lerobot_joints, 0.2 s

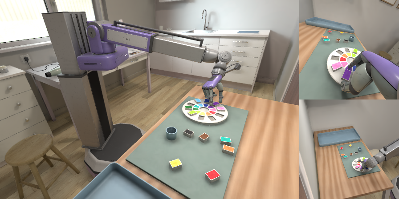R joints 7 78 259 -42 -93 145, 737 -237 843, 23 -32 -92, -77 -63 3, 23, tips 15 17 122, 15 77 123, 6 35 84, -9 31 75, -18 31 68. Torso joints 671. Base. Camera 587 -959 1245, -22 85 -48, 97 22 -6
{"j1.pos": 7.3, "j2.pos": 78.1, "j3.pos": 258.9, "j4.pos": -42.0, "j5.pos": -92.7, "j6.pos": 144.6, "grip.pos": 25, "thumb_x.pos": 14.8, "thumb_y.pos": 17.4, "thumb_z.pos": 121.8, "index_x.pos": 15.0, "index_y.pos": 77.1, "index_z.pos": 123.3, "middle_x.pos": 6.1, "middle_y.pos": 34.7, "middle_z.pos": 84.5, "ring_x.pos": -8.7, "ring_y.pos": 30.5, "ring_z.pos": 75.1, "little_x.pos": -18.3, "little_y.pos": 30.6, "little_z.pos": 67.8, "t1.pos": 671.1, "forward.pos": 0.0, "left.pos": 0.0, "turn_left.pos": 0.0}

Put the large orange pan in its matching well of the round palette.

{"j1.pos": 8.4, "j2.pos": 79.3, "j3.pos": 252.8, "j4.pos": -42.5, "j5.pos": -91.6, "j6.pos": 141.8, "grip.pos": 25, "thumb_x.pos": 14.8, "thumb_y.pos": 18.3, "thumb_z.pos": 121.8, "index_x.pos": 14.9, "index_y.pos": 77.2, "index_z.pos": 123.1, "middle_x.pos": 6.0, "middle_y.pos": 35.2, "middle_z.pos": 85.6, "ring_x.pos": -8.6, "ring_y.pos": 31.3, "ring_z.pos": 77.2, "little_x.pos": -17.2, "little_y.pos": 31.6, "little_z.pos": 69.2, "t1.pos": 671.1, "forward.pos": -0.2, "left.pos": 0.2, "turn_left.pos": 0.0}
